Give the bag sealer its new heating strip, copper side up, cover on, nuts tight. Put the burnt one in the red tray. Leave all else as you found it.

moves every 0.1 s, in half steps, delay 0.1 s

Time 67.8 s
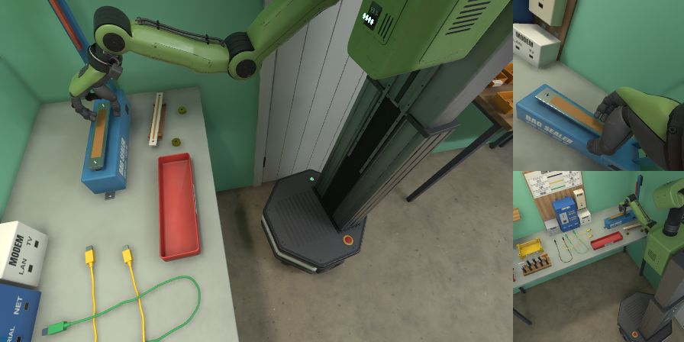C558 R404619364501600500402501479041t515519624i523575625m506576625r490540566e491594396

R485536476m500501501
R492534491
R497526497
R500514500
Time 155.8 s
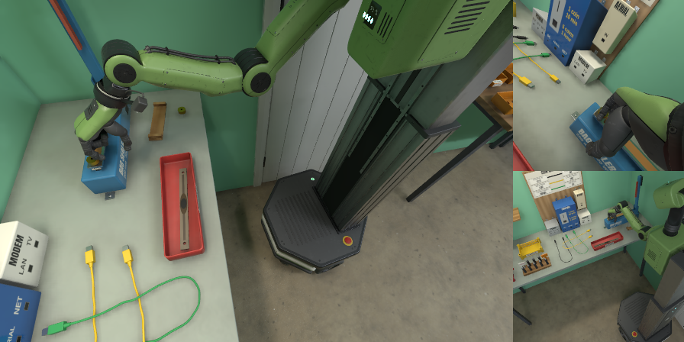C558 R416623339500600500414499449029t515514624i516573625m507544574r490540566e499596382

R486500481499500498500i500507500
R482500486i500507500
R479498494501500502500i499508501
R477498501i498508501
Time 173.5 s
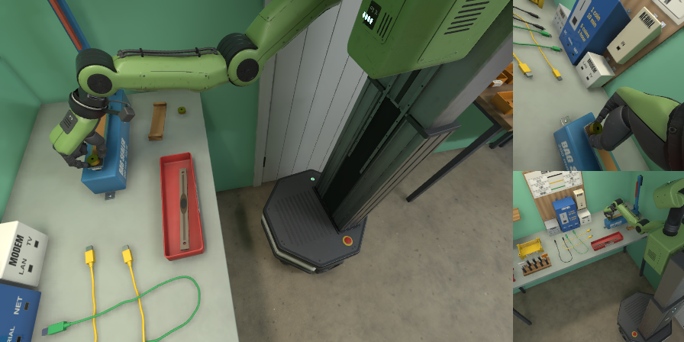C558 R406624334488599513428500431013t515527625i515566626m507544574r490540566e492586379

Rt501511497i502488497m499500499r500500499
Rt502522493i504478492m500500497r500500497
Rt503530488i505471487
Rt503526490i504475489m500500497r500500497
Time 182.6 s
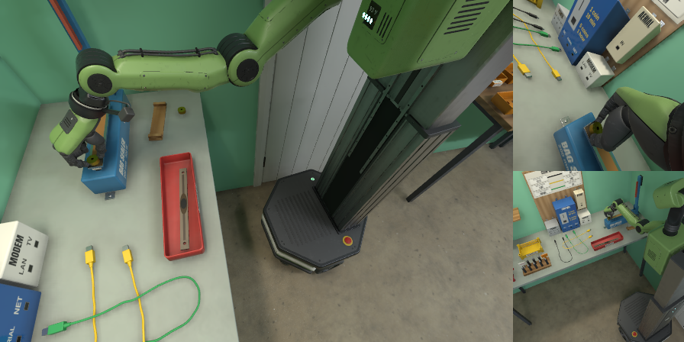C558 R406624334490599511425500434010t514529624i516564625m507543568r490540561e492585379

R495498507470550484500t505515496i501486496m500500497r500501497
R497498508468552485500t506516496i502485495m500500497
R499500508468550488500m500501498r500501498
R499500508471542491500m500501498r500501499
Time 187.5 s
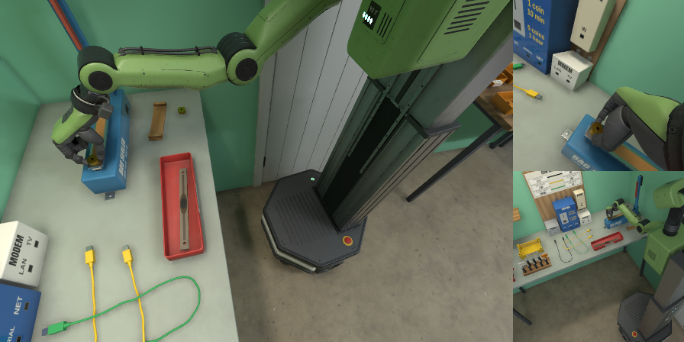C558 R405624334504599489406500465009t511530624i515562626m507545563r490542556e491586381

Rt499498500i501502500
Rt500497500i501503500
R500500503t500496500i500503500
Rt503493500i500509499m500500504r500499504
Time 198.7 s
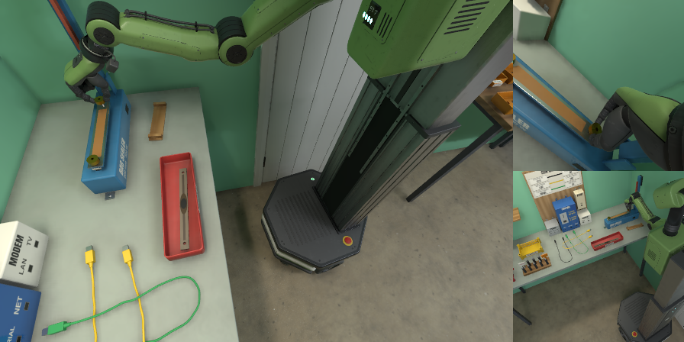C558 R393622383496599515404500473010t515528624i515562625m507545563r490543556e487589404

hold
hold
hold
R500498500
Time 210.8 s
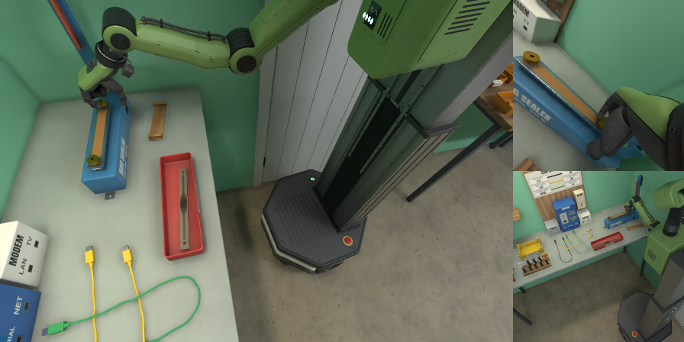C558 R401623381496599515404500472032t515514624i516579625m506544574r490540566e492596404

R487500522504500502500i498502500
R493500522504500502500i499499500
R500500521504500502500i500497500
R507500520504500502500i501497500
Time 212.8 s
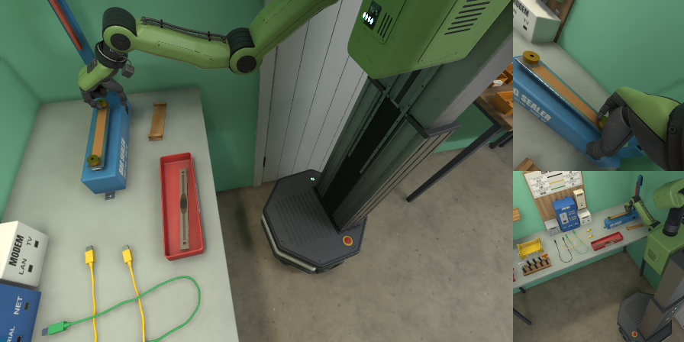C558 R401624381496599515404500472032t515514624i516579626m506544574r490540566e492596404

R484500522504500502500
R493500522504500502500i499498500
R500500521504500502500i499496500
R507500520504500502500i500496500
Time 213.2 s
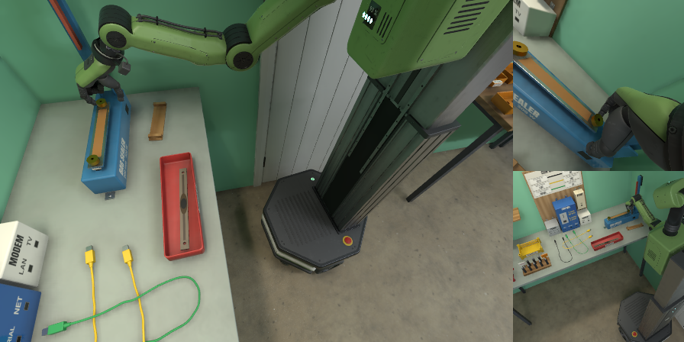C558 R398624385495598517404500472034t515514624i515583625m506544574r490540566e490594406

R513500518
R519500513503500500500i501496500
R522498507i501495500
R524500500500500500500
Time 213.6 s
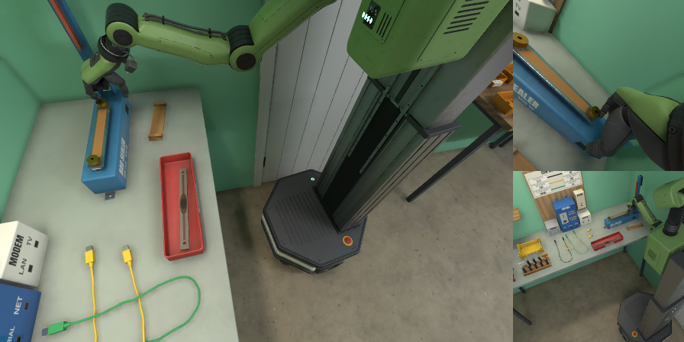C558 R401623389494598520404500472034t515514624i514583625m506544574r490540566e492597408

R523500490i501493500
R521500482496500498500
R516502476i502495500
R507502472496498498500
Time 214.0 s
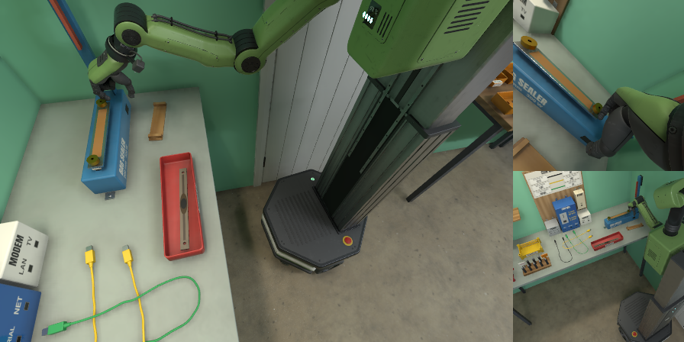C558 R405623388494598518404499473031t515514624i514576625m506544574r490540566e495600409

R501502470496498498500i501501500
R493502474496498498500i501504500
R487500479496500498500i500505500
R482498486i500505500
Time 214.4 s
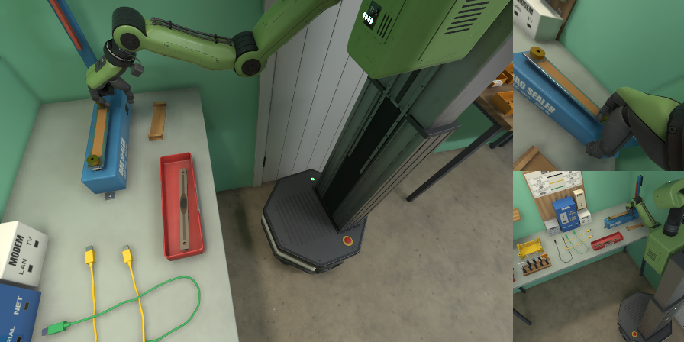C558 R405624382495599515404500472029t515514624i516574625m506544574r490540566e495600406

R478500493i499507500
R476500500i499507500
R477500507
R482500516503500500500i498505500
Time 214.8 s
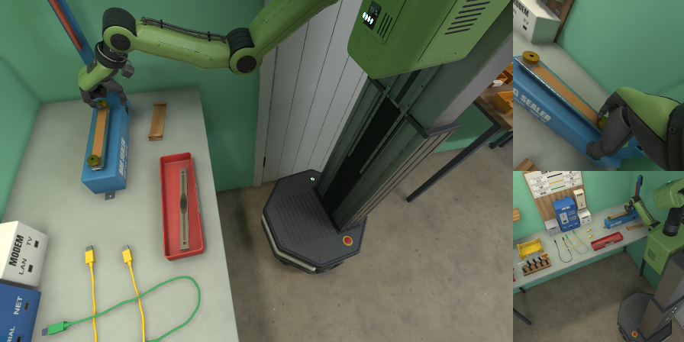C558 R401624381496599514404500472032t515514624i516579625m506544574r490540566e492596404

R487500519504500502500
R494500521504500502500i499499501
R500500521504500502500i500497501
R507500520504500502500
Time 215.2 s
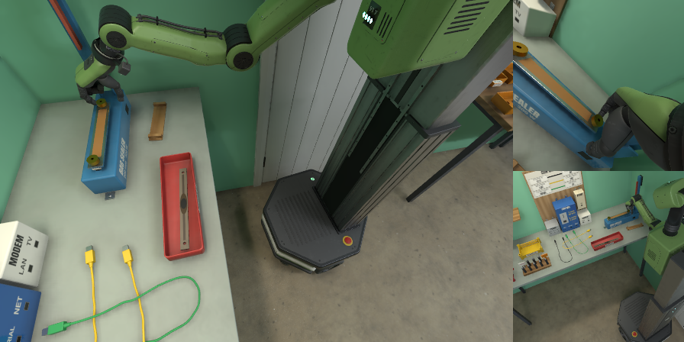C558 R398623385495598517404500472034t515514624i514583626m506544574r490540566e490595406

R513502518i501496500
R519500513503500500500i501496499
R522500507i501495499
R524500500i501493499
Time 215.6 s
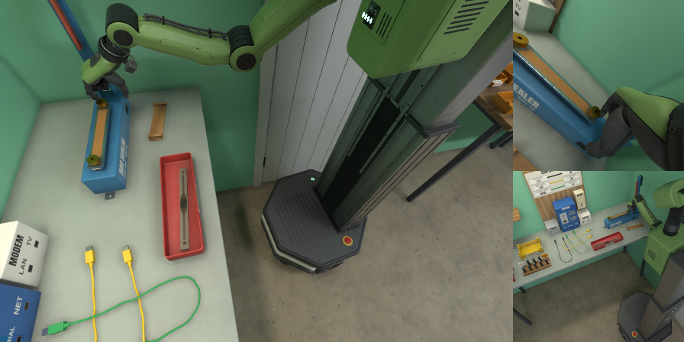C558 R401624389494598519404500473035t515514624i514584625m506544574r490540566e492597408

R525498492499500498500
R521500482i502493500
R514500474496498498500
R507502472496498498500
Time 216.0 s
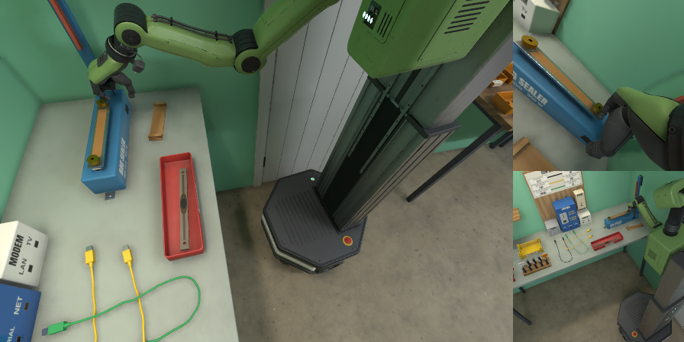C558 R405623388495598518404500473031t515514624i514576625m506544574r490540566e495600409

R500502473496500498500i501502501
R493502474496500498500i501504501
R486500478496500498500i501505501
R482500486i500505501
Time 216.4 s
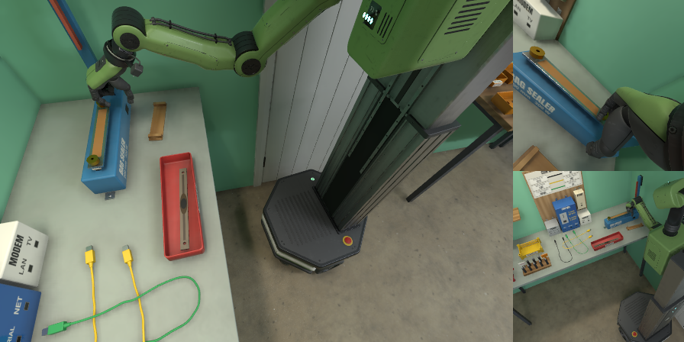C558 R405624383496599515404500472029t515514624i516574625m506544574r490540566e495599406

R478500493i499507501
R476500500i499507500
R478500506i498505500
R483500515501500502500i498504499
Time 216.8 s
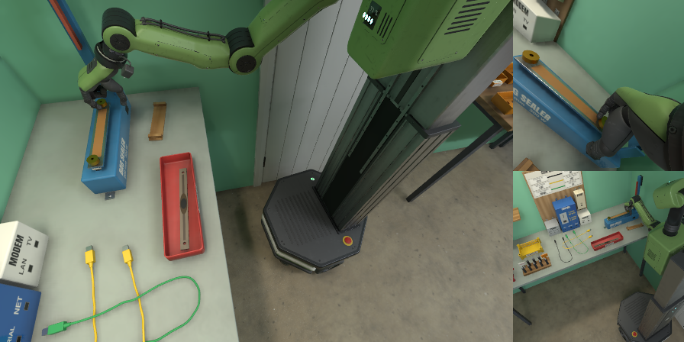C558 R401624381496599515404500472032t515514624i517579626m506544574r490540566e492596404

R486500520504500502500
hold
R498500504i500498500
Ri500497500
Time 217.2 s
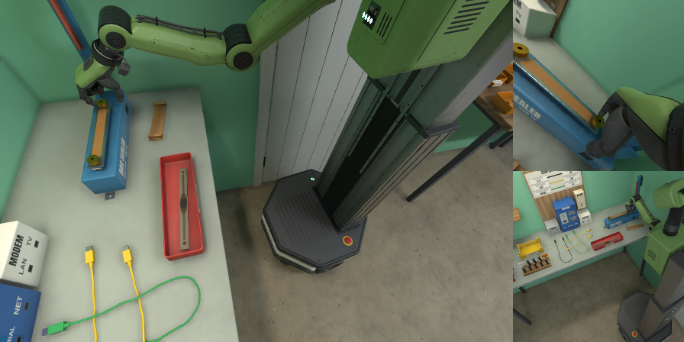C558 R398624384495599516404500472034t515514624i515582625m506544574r490540566e490594405

hold
R501500502i500497500
R501500510501500502500i501496500
R502500517504500502500
R507500520i501496500
R514500519503500500500i500495500
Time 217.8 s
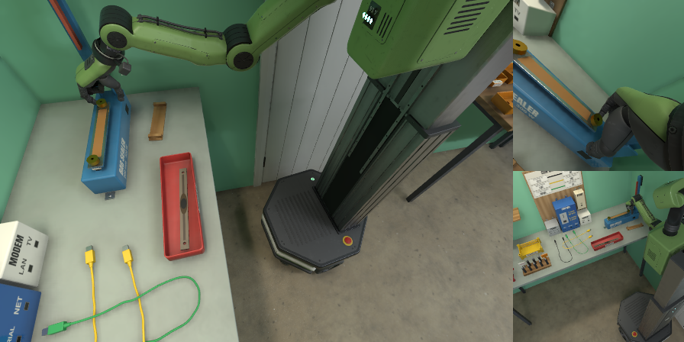C558 R398624386495598518404500472034t515514624i515581625m506544574r490540566e491595406

R520500514503500500500
R524500509i500493500
R526500499
R525500492499500498500i502493500
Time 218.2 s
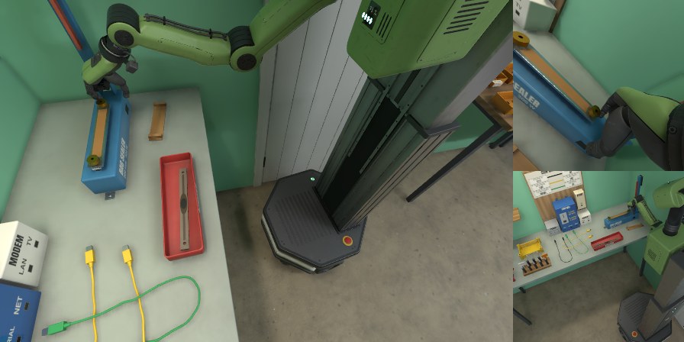C558 R401624389494598520404500473034t515514624i514582625m506544574r490540566e493598409

R520500483i502494500
R514500477496500498500
R509502471496500498500i502499500
R502502472496498498500i501502500
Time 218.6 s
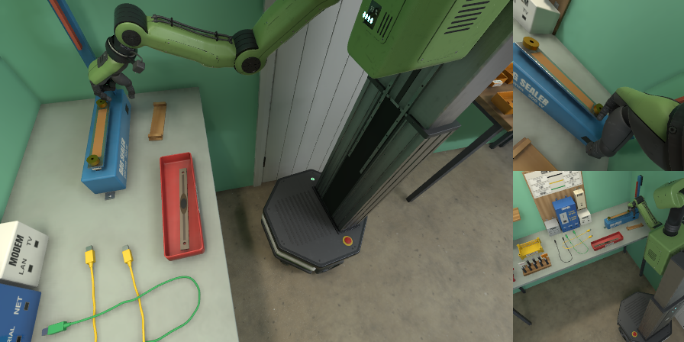C558 R405623387495598518404500473030t515514624i515574625m506544574r490540566e496600409

R493502474496498498500i501504501
R488500481496500498500i499505500
R484500488i499507500
R479500494
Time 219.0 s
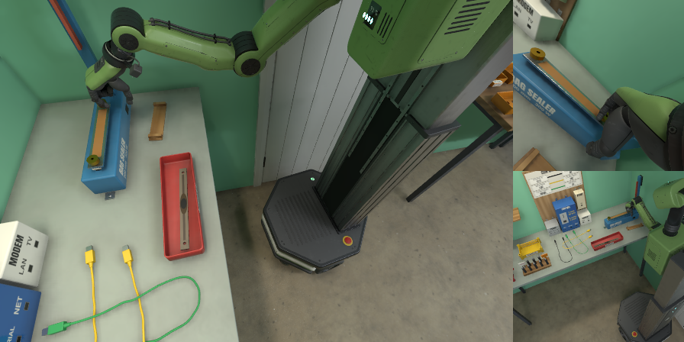C558 R404624382496599515404500472030t515514624i516575626m506544574r490540566e495599406

R476498500i499506500
R477498507
R479500516501500502500i498506500
R484500522504500502500
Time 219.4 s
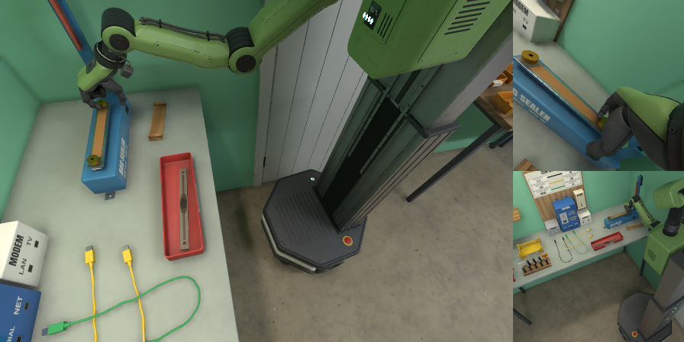C558 R400624381496599515404500472032t515514624i516580625m506544574r490540566e491595404

R494500524504500502500
R500500521504500502500i499499500
R509500519504500502500i500497500
R513500518i501496500
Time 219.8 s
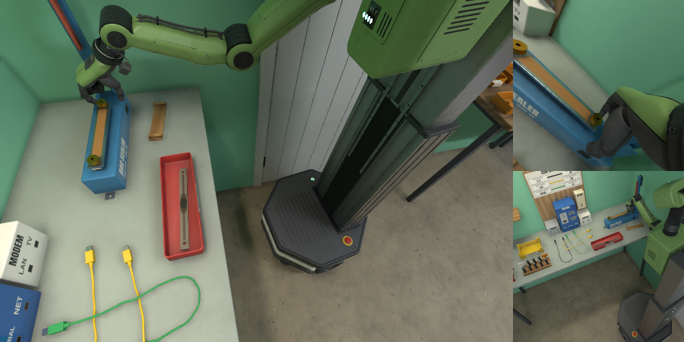C558 R398624386495598518404500472034t515514624i514583625m506544574r490540566e491595406

R518500514503500500500i501496500
R522498507i501495500
R524500500
R525500492499500498500i502494501
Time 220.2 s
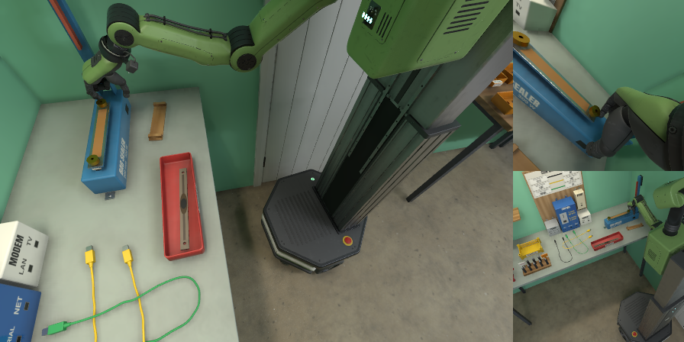C558 R401624389494598520404500473034t515514624i514583625m506544574r490540566e493598409

R520500483496500498500i502494501
R514502477i502495500
R507502472496498498500i502498500
R501502470496498498500i502501500
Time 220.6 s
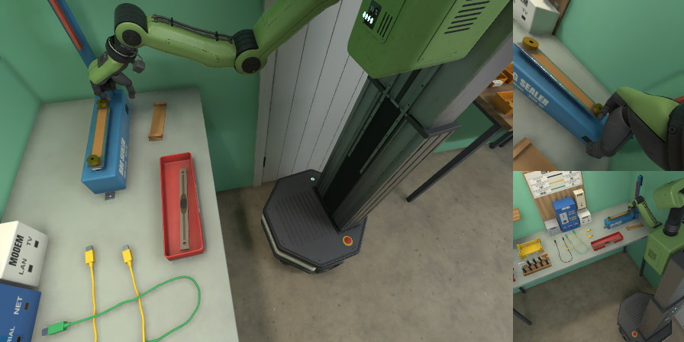C558 R405623387495598518404500473030t515514624i515575626m506544574r490540566e496600409

R492502473496500498500i501503500
R487500479496500498500i500505500
R482498486i500506500
R479500492i499508501
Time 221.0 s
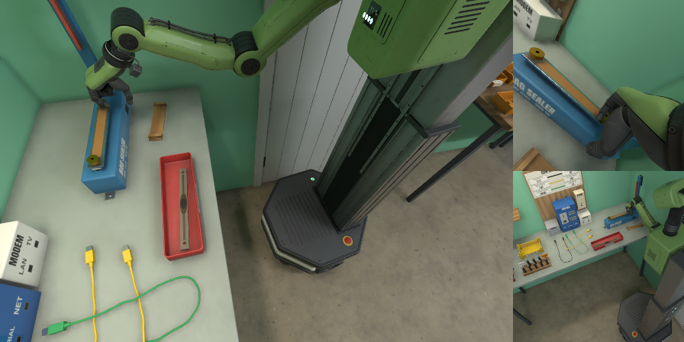C558 R404624382496599515404500473029t515514624i517573625m506544574r490540566e495599406

R476500500i499508501
R477500507i498508500
R481500514503500500500
R486500520504500502500
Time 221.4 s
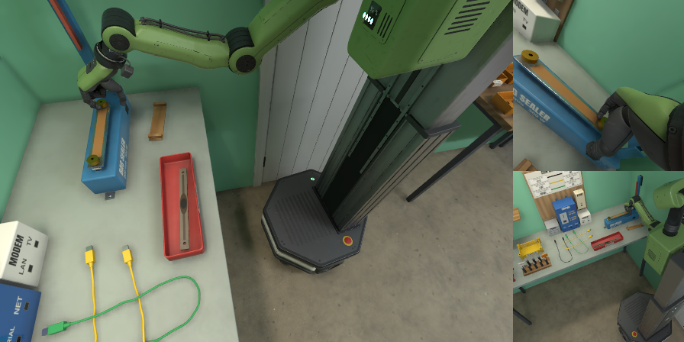C558 R400624381496599515404500472033t515514624i516580626m506544574r490540566e492596404

R493500514i499498500
hold
Ri500496500
hold
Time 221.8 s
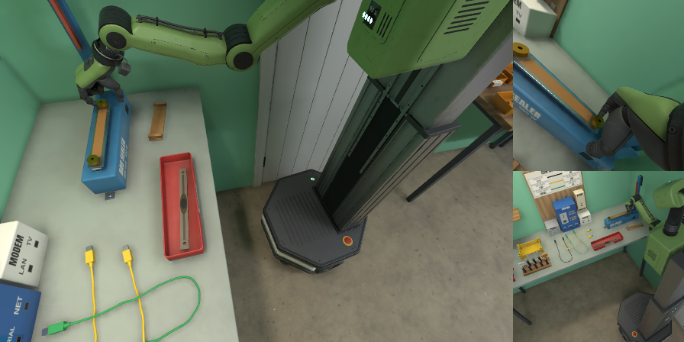C558 R398624384495599516404500472034t515514624i514582625m506544574r490540566e490594405

Ri501496500
R501500510i501496500
R502500517503500500500i501495500
R507500520504500502500
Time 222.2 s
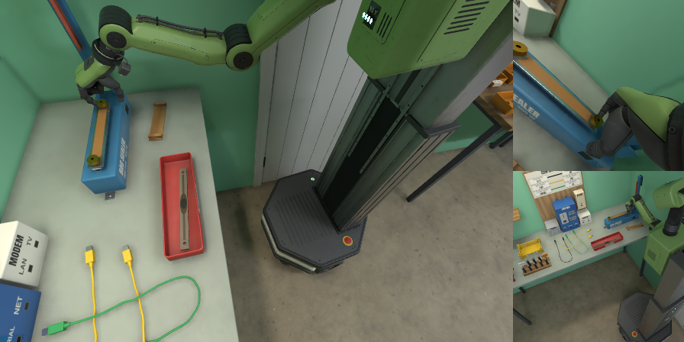C558 R398624385495598517404500473033t515514624i515581625m506544574r490540566e490595406

R514500519504500502500i500495500
R520500514i500494500
R525500507
R526500499i501493499
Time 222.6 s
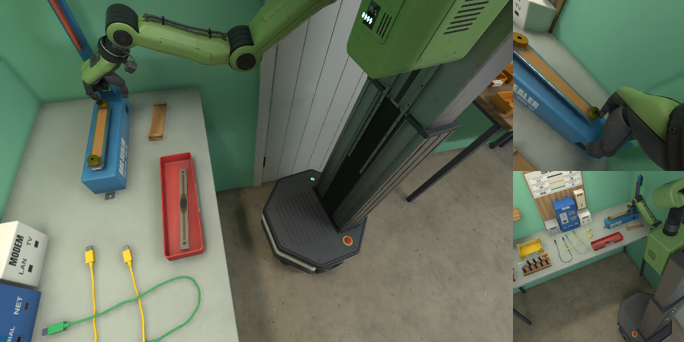C558 R400624389494598519404500473034t515514624i514582626m506544574r490540566e492597408

R525500492499500498500i502492499
R520500483
R517500474496498498500
R514502467495498497500i501500501
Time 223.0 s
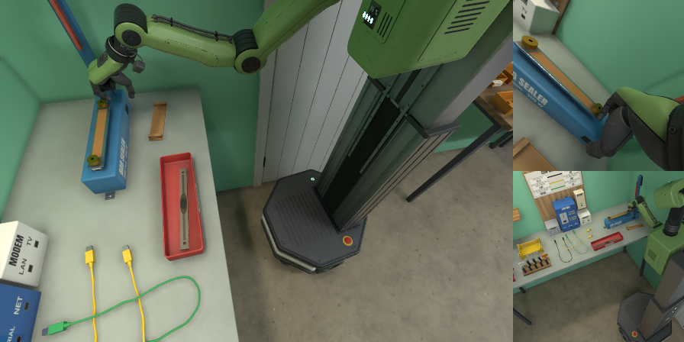C558 R405623388494598518404500473030t515514624i515574624m506544574r490540566e495600409

R511502464492500497500i500503501
R495500464493500498500i499505501
R476498470494500500500i499504500
R460498482
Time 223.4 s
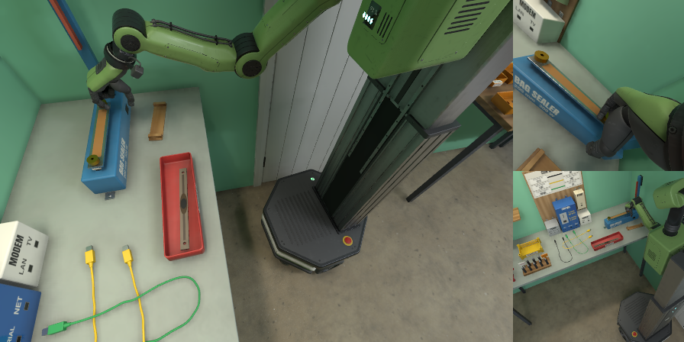C558 R405624380496599513404500472031t515514624i515578626m506544574r490540566e496600405

R454500496
R457500514503500500500
R464500529507500502500
R477500523
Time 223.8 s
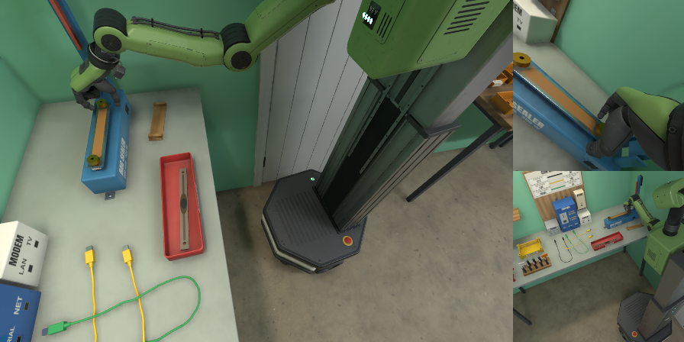C558 R396624381496599514404500473032t515514624i515579625m506544574r490540566e489593403

R488498508
hold
hold
hold
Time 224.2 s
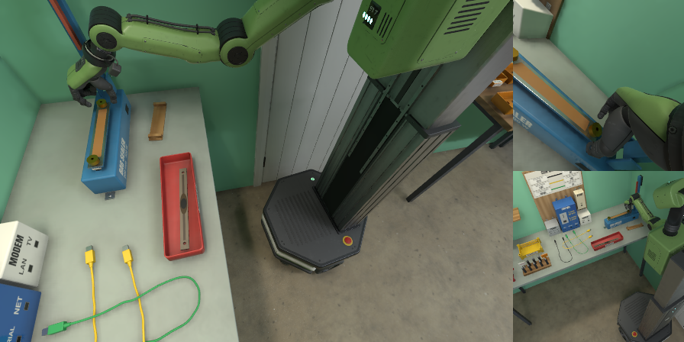C558 R394624383496599516404500473032t515514624i515579625m506544574r490540566e487590404

hold
R502502499505492503500t500506500i500495500
R503504497512482505500
R505504496519472507500i500495500
R505502496524466509500t500504500i500495500
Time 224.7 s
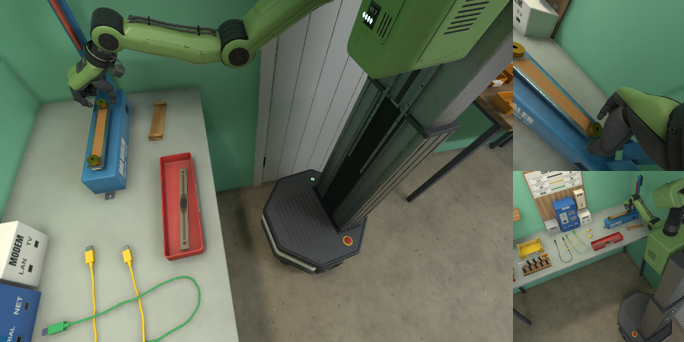C558 R394624383493598519406500466026t515518624i515575625m506544574r490540566e488591404

R506502498525464513500t500504500i500495500
R506502498524464516500t500504500i500495500
R506502498522470516500t500504500i500495500
R503500497516478512500t500504500i500495500
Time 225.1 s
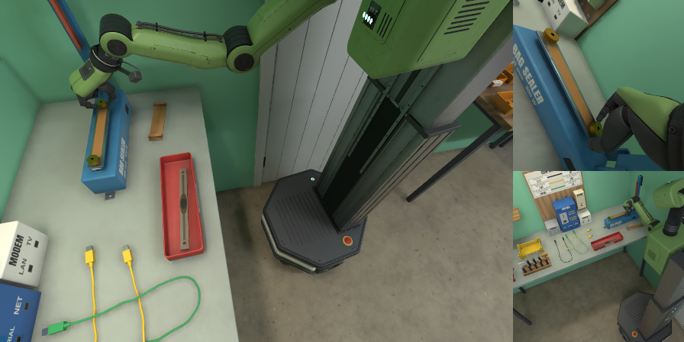C558 R394624383477592533418500443019t515523624i515570625m506544574r490540566e491595404

R503500497508488506500t500505500i500495500
R502502499t500505500i500495500
R497500500493508495500t500505500i500499500
R496498501486518491500t500503499i500496499
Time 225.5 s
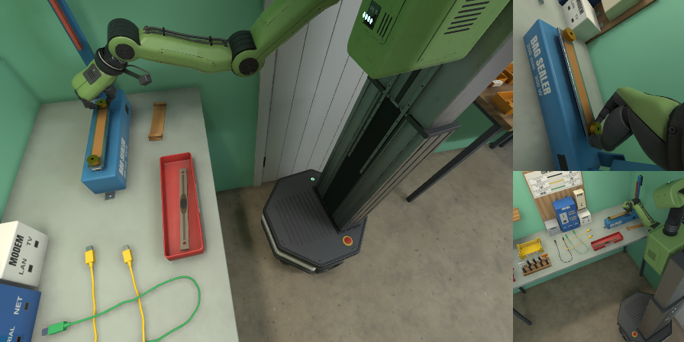C558 R394624382468587537424500435012t515527625i515566626m506544574r490540566e494598404

R496498501480528486500t501510497i501490497m500500498r500500499
R494498502476536484500t502516495i502484495m500500497r500500497
R495498504473540484500t503518495i503483495m500500497
R497498505471542485500i503483495m500500497r500500497
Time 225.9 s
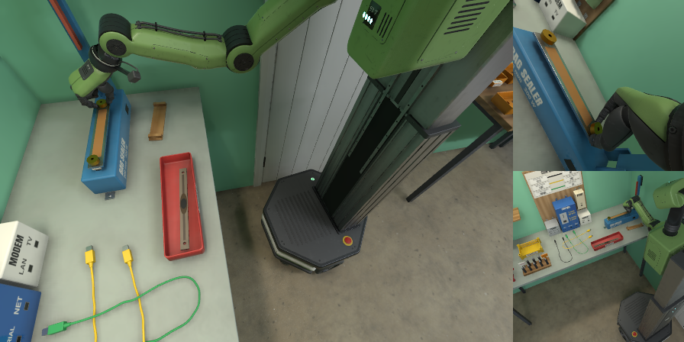C558 R394624382483594529413499450010t514528624i515564625m506544572r490541564e490594403

R497498505472542490500m500500497r500500497
R497498505475538493500m500500497
R500498506480532496500t505517495m500500497r500500497
R501498504485524498500
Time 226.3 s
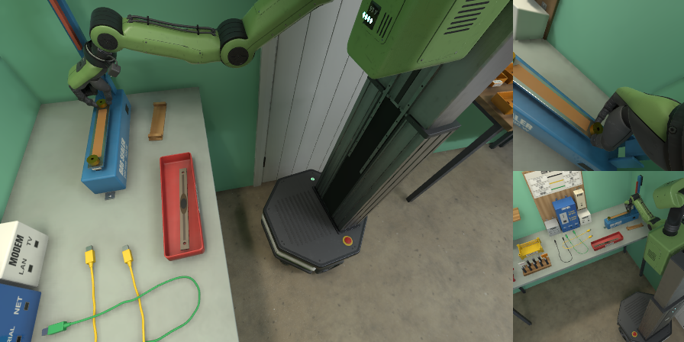C558 R394624383497599511402500479009t512529624i516562625m506544569r490541561e487590404

Rt507517495i501485495m500500497r500501497
R501500502497504500500
Rt507517495m500500497
Rm500501498r500501499
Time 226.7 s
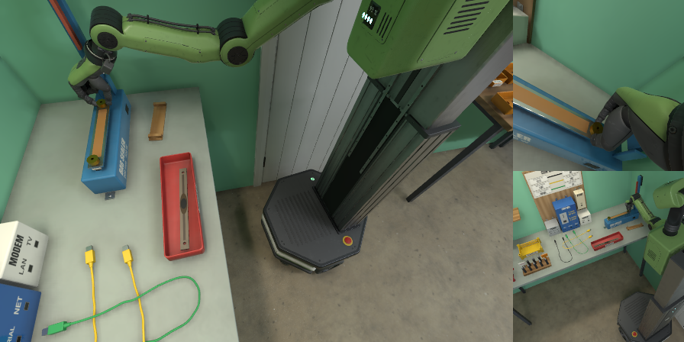C558 R394624383499600504401500490009t513529624i515563625m506544565r490541557e487591404

R501498502502498499500t505513496i502489496
R502498499506492500500t501504499i500496499m500500501
R502500499513482502500t499499500i500501500r500499501
R503500497518472505500t499498500i500502500
